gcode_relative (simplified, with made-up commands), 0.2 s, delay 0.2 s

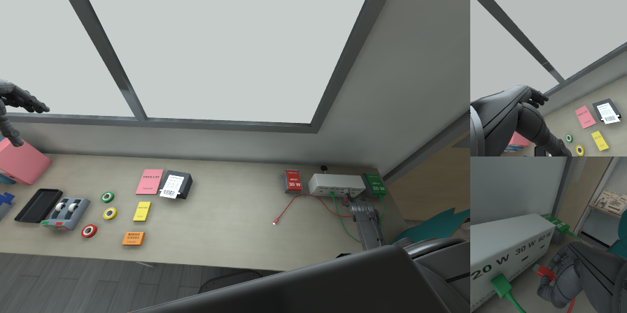R 341 -592 47, 41 6 -91, 6 -100 -3, 4, tips 16 27 91, 15 51 92, 6 37 53, -8 35 47, -18 35 43. L 467 325 588, 0 0 -100, -100 0 0, 81, tips 13 10 103, 18 -89 104, 3 -90 105, -11 -90 102, -24 -88 86. Base. Head -12 52. Camera 125 -16 820, 60 -13 -79, -21 -98 0

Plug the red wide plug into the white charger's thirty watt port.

T1 G91 G1 X6.4 Y-0.3 Z0.0 A-1.1 B0.2 C-4.1 S0.0
T2 G91 G1 X-0.1 Y0.4 Z-0.1
